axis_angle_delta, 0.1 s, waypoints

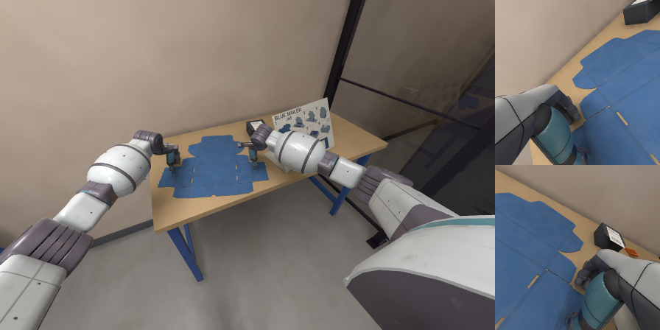R 774 -378 24, -5 2 -100, 94 -34 -6, 59, tips 22 19 153, 30 97 154, 6 98 154. L 918 18 30, -5 2 -100, -94 34 5, 58, tips 22 -18 153, 30 -97 155, 6 -97 154. Base. Head -25 42. Camera 119 -35 665, 67 -31 -67, -42 -91 0

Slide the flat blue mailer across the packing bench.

right position: -0.1 0.0 -0.3; rotation: -0.92 0.38 0.10 0.3; gripper: 5.8; thumb: 0.0 0.1 0.0; index: 0.0 -0.1 0.0; middle: 0.0 -0.1 0.0
left position: 0.0 0.0 -0.2; rotation: 0.19 -0.36 0.91 0.6; gripper: 5.8; thumb: 0.0 0.1 0.0; index: 0.0 0.0 0.0; middle: 0.0 0.0 0.0
base: 0.0 0.0 0.0
head: 0.5 -0.1
